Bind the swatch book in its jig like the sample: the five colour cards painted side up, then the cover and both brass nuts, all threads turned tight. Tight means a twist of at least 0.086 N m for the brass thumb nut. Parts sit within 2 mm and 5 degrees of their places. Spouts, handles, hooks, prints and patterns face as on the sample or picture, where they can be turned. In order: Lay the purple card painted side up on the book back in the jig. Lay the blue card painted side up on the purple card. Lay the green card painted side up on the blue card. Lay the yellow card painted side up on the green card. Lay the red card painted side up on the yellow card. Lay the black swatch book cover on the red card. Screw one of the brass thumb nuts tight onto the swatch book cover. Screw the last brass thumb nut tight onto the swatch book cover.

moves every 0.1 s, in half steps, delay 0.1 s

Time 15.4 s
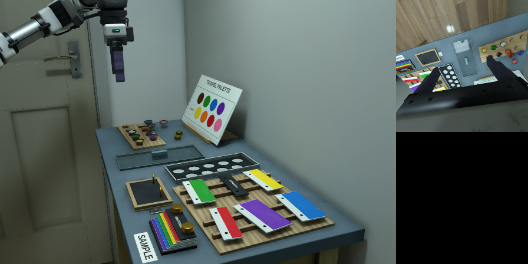C518 R447543492500600500473500596110e396503564

hold
B500499500
B501496500
B503492500
B504487500
B505483500
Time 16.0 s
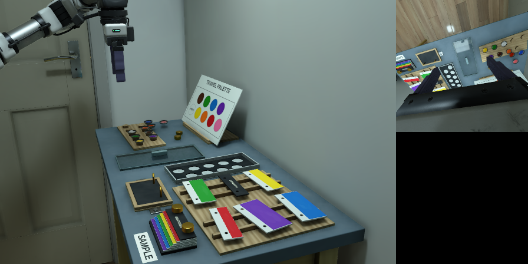C518 R448543491500600500473500596110e397503562

B506479500
B507476500
B508472500
B508469500
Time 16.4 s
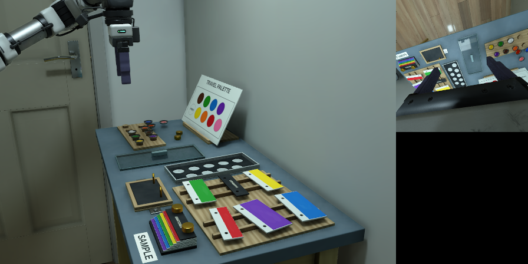C518 R453543482500600500473500596110e403503552

B509466500
B510464500
B511461500
B512459500
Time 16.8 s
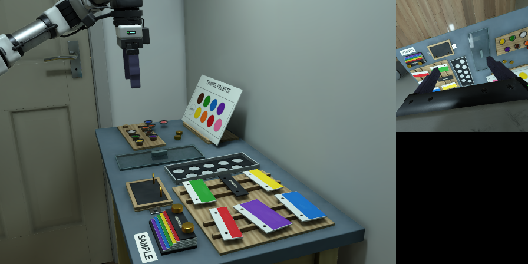C518 R461543468500600500473500596110e411503538

B512458500
B513457500
B513456500
B513455500
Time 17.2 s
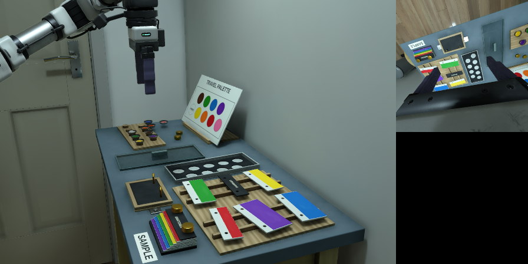C518 R470543454500600500473500596110e419503526

B512455500
B512456500
B512457500
B512458500
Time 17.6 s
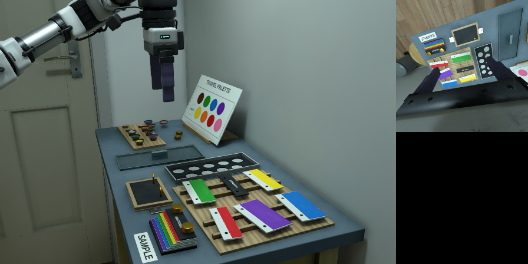C518 R481543435500600500473500596110e431503505

B512459500
B511461500
B511463500
B510466500
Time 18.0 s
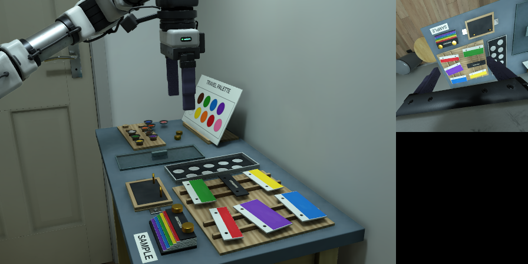C518 R489543421500600500473500596110e438503493

B509469500
B508473500
B507476500
B506480500
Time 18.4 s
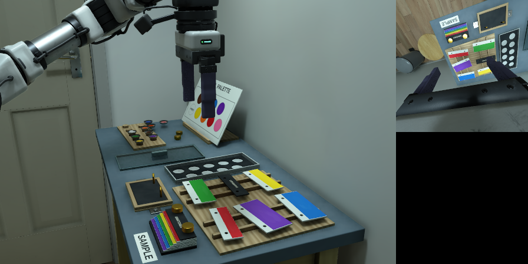C518 R497543409500600500473500596110e446503481

B504483500
B503487500
B502491500
hold
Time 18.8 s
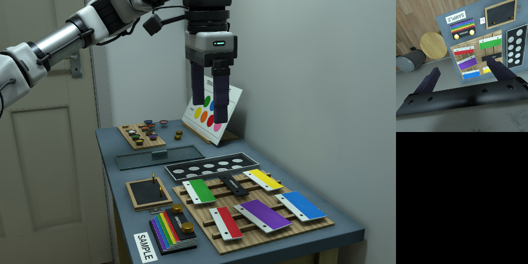C518 R501543402500600500473500596110e450503474

hold
hold
hold
hold
